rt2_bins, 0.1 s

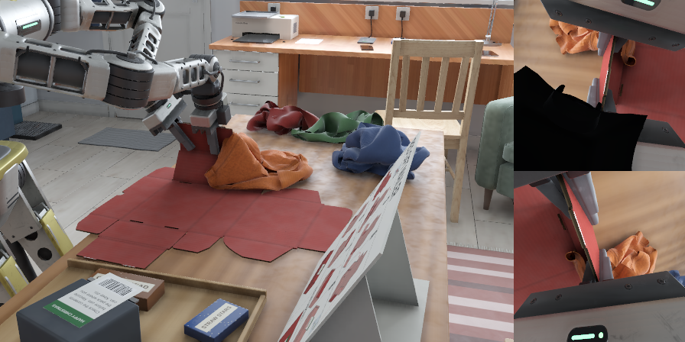R 455 166 86, 10 27 -96, 31 91 28, 3. L 391 187 88, 58 6 -81, -32 -90 -29, 2. Base. Camera 579 -1168 534, -2 93 -35, 100 2 1

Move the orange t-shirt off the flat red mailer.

0 130 127 128 128 128 128 241 128 128 128 128 128 128 255 128 128 128
